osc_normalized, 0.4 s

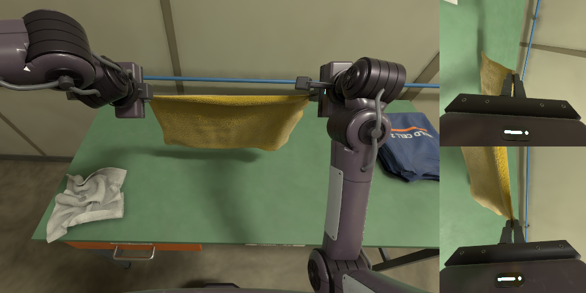R 573 -242 1203, 71 1 -70, 70 0 71, 4. L 570 192 1202, 71 0 -71, 71 1 71, 4. Base. Head 0 52. Camera 131 1 1559, 61 0 -79, 0 -100 0

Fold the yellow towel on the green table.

[0.006, 0.005, -0.003, 0.000, 0.000, 0.000, 1.00, 0.005, -0.007, -0.003, 0.000, 0.000, 0.000, 1.00, 0.000, 0.000, 0.000, 0.000, 0.000]
